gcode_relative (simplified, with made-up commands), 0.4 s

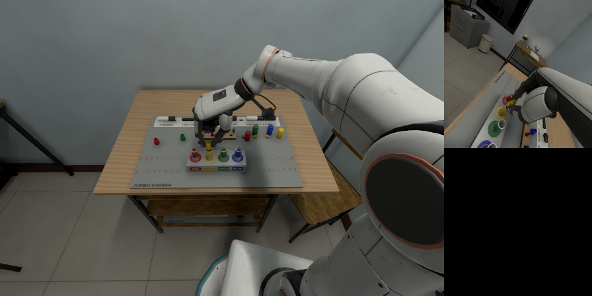R 413 327 956, -5 13 -99, -29 95 14, 0, tips 30 51 177, 31 84 180, 8 51 102, -13 47 96, -27 48 88. Camera 15 177 1435, 61 16 -78, 26 -97 0

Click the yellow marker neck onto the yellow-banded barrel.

G91 G1 X0.5 Y0.3 Z-9.4 A0.5 B0.1 C0.1 S0.0
